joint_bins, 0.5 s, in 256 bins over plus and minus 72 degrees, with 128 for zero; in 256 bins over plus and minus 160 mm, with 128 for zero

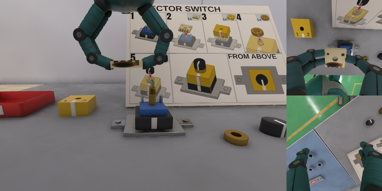R joints 132 80 -76 104 112 -100 -34, 489 -235 176, 0 0 -100, 0 100 0, 126, tips 0 -75 146, 12 74 147, -12 74 147. L joints 135 81 -83 137 -69 84 23, 359 168 93, 0 0 -100, 48 -87 0, 42, tips 0 32 130, 12 -27 131, -12 -27 131. Torso joints 334. Base. Camera 172 42 105, 86 44 -24, 45 -89 0

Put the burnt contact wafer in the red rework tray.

128 128 128 128 128 128 128 255 128 128 128 128 128 128 128 128 128 118 172 132 135 128 135 92 55 128 128 128 128 128 128 128 128 128 128 128 128 128
